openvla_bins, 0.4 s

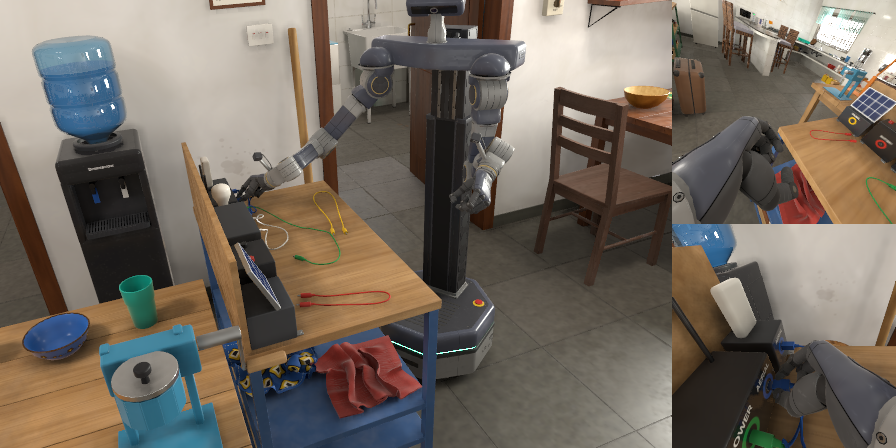R -335 -89 1850, -67 73 14, -28 -43 86, 1, tips 15 37 124, 21 60 126, 7 45 63, -10 43 56, -22 42 51. L 333 -49 1490, -78 60 17, -16 -45 88, 12, tips 17 -28 107, 18 -67 107, 6 -43 74, -10 -40 66, -22 -40 59. Base. Camera 815, -6 -88 -46

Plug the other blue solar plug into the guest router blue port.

122 129 125 128 128 128 1 126 130 127 129 126 127 128 128 128 128 128 128 128 128 128 128 128 128 128 128 128 34 128 128 128 128 128 128 128 128 128 128 128 128 128 128 128 128 128 128
